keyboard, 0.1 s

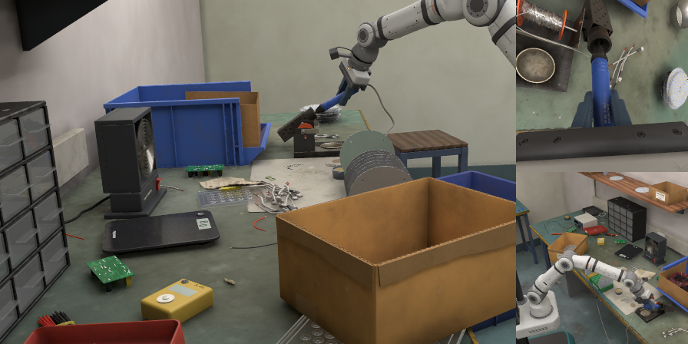R 236 296 1832, -35 84 42, -20 -50 84, 22. Camera 1201, -1 27 96, 100 5 0

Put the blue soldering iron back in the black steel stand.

> a4 f2 x22
